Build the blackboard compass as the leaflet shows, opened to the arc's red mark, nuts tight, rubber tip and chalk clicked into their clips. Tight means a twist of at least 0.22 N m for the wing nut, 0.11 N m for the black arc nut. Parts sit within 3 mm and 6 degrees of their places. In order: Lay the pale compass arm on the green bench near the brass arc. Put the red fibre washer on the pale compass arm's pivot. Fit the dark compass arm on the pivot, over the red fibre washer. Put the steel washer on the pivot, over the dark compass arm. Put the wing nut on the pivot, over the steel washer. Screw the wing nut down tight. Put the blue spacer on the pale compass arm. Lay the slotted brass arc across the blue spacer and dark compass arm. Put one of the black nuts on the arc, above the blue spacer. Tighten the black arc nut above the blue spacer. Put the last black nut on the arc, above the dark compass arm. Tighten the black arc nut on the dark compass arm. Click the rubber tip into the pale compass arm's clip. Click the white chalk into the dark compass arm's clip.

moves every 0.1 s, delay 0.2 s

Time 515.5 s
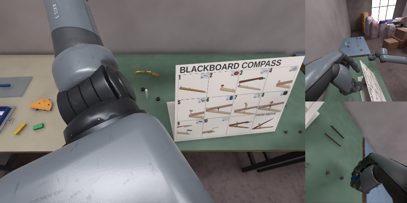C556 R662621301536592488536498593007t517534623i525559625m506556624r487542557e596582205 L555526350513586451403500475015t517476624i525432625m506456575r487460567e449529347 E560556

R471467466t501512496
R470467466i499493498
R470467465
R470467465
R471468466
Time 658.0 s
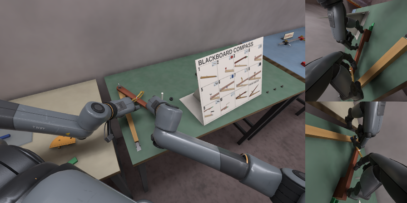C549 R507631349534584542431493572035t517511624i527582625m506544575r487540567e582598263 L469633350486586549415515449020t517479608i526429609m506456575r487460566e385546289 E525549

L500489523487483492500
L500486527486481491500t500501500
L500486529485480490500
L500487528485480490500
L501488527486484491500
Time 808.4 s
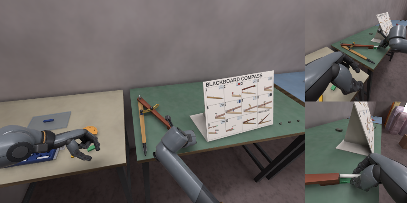C540 R535650358481587546597509522000t519539623i524552624m506544566r487542559e562628255 L444619320547586483466500406012t517474624i525434625m506456575r487460566e373537237 E490539

R500505503
R500504503
R500503503
Rt499501499i500500499m500500502r500499502
Rt499494500i501508501r500499504
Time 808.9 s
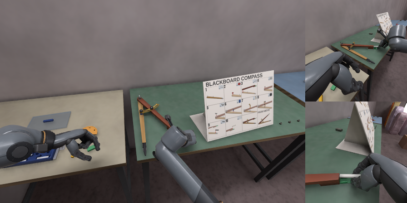C540 R535650358481587545597509522000t518539623i524552624m506544567r487542560e561628256 L444619320547586483466500406012t517474624i525434625m506456575r487460566e373537237 E490539

Rt499489500i501513501m500498505r500499505
Rt498488501m500498505r500499505
R499502501t498487501m500499505
Rt498490501i500504500m500501504
Rt498491501i500503500m500502502
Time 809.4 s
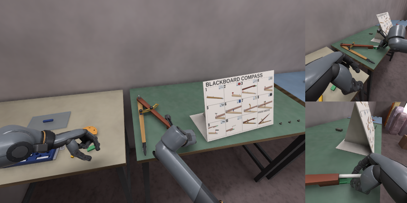C540 R535650358482588545597509522004t518532623i525563624m506542573r487540566e561628256 L443619320547586483466500406012t517474624i525434625m506456575r487460566e372536236 E490539

Ri500503501
Rt499497501
Rt500505499i500496499m500500499r500500499
Rt500511498i499492498m500500497r500500497
Rt500513497i499490497
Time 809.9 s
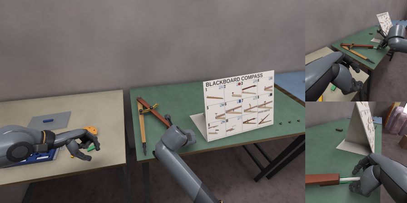C540 R534650359482588545597509522013t517525623i525566625m506544575r487540567e561628256 L443619320547586483466500406012t517474624i525434625m506456575r487460566e373536236 E490539

Rt500510498m500500497r500500497
R501498500t499495502i501507502m500500502r500500502e503499503
R501494500t499491503i501509503
R498489501498499499500i501508502
R495485502495499498500t500497500i500502500
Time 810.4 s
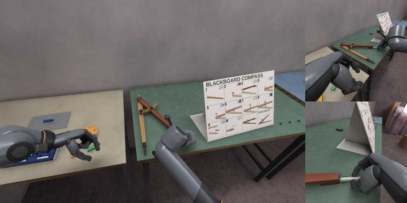C540 R534650358482588544597509522004t517532623i525561624m506544573r487540565e562628256 L444619320547586483466500406012t517474624i525434625m506456575r487460566e373536236 E490539

R491486503491498495500t500500499
R487490504487497493500t500501499
R487494504487497494500
R491496503491498496500
R496498501496499498500
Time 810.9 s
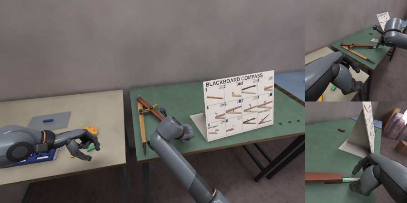C540 R530644359487595530597505524011t517527623i525565625m506544575r487540566e555626267 L443619320547586483466500406012t517474624i525434625m506456575r487460566e373536236 E490539

hold
hold
R500500500500500500500
hold
R500503500
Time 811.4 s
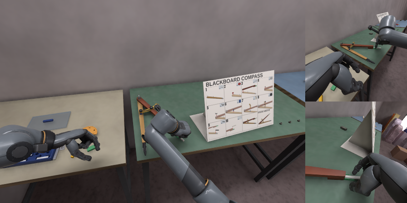C540 R529643360490596524597504525011t517527623i525565625m506544575r487540566e554625269 L443619320547586483466500406012t517474624i525434625m506456575r487460566e373536236 E490539

R500506499
R499507498
R499507499
hold
hold
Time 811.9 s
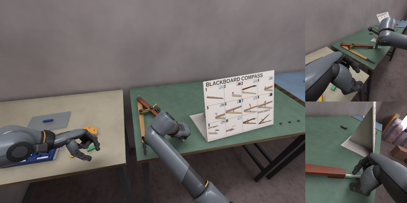C540 R528646359490596524597504525011t517527623i525565625m506544575r487540566e554625268 L443619320547586483466500406012t517474624i525434625m506456575r487460566e373536236 E490539

hold
R501501500
R501503500
R500505500
R500506500
R500509500
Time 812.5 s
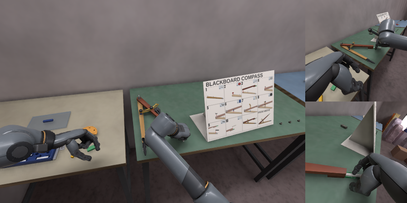C540 R529647359490596525597504525011t517527623i525565625m506544575r487540566e554625268 L443619320547586483466500406012t517474624i525434625m506456575r487460566e373536236 E490539

R500511500
R500509500
R499508499i500500501
Ri500500501
hold
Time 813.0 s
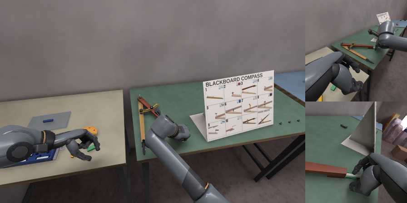C540 R529649360490596525597503525011t517527623i525565624m506544575r487540566e554626268 L443619320547586483466500406012t517474624i525434625m506456575r487460566e373536237 E490539

hold
Ri500498500
hold
R499506500
R499508500e503500501
R499511500
R499514501i500498499
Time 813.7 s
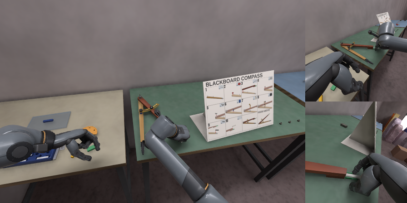C540 R529650360490596525597503525011t517527623i525566625m506544575r487540566e555626268 L444619320547586483466500406012t517474624i525434625m506456575r487460566e373537237 E490539

R499517501t500500501
R500518501
R500519501
Ri500496499
hold
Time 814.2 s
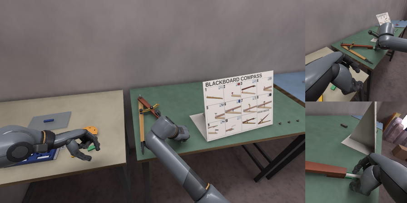C540 R529650361489596526597504526010t517528623i525567625m506544575r487540566e556626269 L444619321547587484466501406012t517474624i525434625m506456575r487460566e373537238 E490539

hold
Rt500498501
Rt500497501i500498500
R501521502
R501522502t499496501i500499500
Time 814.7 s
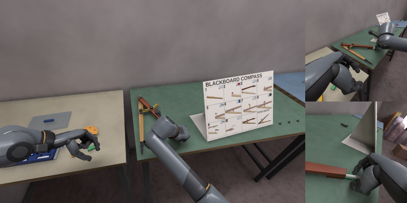C540 R528650360488596526596505526008t517529623i525564624m506544575r487540566e555626268 L444619321547587483466501406012t517474624i525434625m506456575r487460566e373537238 E490539

R500524501
R500525502t499496502i500500501
hold
R501525502t499495502i500501501
hold
